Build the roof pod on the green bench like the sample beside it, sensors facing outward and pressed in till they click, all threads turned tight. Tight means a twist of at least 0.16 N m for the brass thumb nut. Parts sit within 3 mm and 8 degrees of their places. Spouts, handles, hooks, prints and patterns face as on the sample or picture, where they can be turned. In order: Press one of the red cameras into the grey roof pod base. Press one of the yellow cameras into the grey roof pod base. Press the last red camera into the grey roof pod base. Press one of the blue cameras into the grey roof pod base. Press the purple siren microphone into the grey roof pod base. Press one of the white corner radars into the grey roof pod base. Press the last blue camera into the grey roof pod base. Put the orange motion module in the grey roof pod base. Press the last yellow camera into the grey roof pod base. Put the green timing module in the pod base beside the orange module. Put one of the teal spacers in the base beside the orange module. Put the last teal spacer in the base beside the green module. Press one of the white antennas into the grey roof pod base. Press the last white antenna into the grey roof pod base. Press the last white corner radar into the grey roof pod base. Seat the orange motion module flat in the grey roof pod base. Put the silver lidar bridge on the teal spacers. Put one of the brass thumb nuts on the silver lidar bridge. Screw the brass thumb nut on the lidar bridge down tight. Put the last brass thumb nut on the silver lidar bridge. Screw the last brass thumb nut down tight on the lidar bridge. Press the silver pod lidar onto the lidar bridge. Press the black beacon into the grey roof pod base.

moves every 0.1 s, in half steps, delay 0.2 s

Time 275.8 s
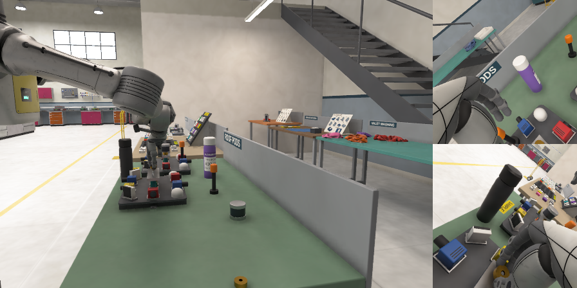C508 R436563525500600499481501598015t516535633i525566635m506567634r489545561e452500415 L434524598500600500400500505045t514480634i526419636m507418636r489457571e324456619

R499498501501596499500t503537482
R499498501500596497500t503537482
R500496500500592497500t503538482
R500496500500562497500t503538482
R501496499500526497500t503538482
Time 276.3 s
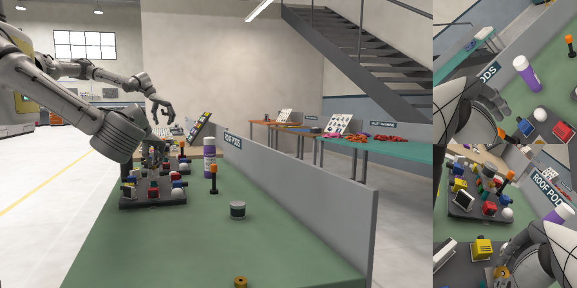C508 R436563526499600500563500578015t516535633i525566635m506567634r489546560e437525419 L434524598500600500400500505045t514480634i526419636m507418636r489457571e324456619

Rt503538481
Rt503538481
R501496499499506499500t503538482
R503496500499536499500t503538482i497483493
R503496500500568500500t503538482
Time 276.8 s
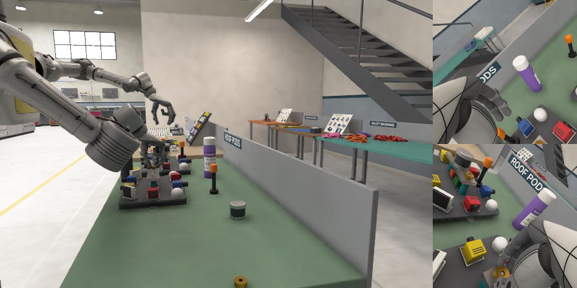C508 R436563526500600501571499571015t516535633i525565635m507567634r489546560e435527421 L434524598500600500400500505045t514480634i526419636m507418636r489457571e324456619

R501496499500556500500t503538481
R501496499499526499500t503538481
Rt503538481
Rt503538481
R503496497499506499500t503538481e502494510
